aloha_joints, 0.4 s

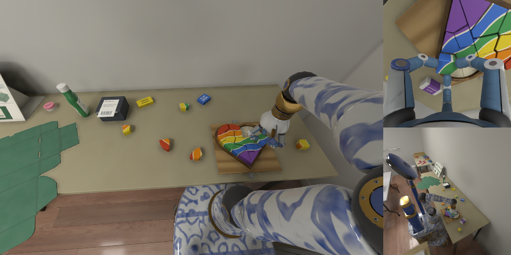R joints -16 -16 -41 128 -12 64 -49, 291 -153 55, 0 -1 -100, 86 51 -1, 34, tips 0 -26 133, 22 12 133, -20 12 133. Torso joints 242. Base. Camera 13 146 535, 59 -4 -81, -6 -100 0
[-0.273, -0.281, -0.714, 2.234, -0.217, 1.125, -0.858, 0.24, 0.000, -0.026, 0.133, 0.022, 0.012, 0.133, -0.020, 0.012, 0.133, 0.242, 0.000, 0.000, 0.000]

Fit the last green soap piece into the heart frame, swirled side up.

[-0.275, -0.264, -0.723, 2.257, -0.210, 1.088, -0.863, 0.14, 0.000, -0.017, 0.128, 0.009, 0.004, 0.125, -0.009, 0.005, 0.126, 0.242, 0.000, 0.000, 0.000]
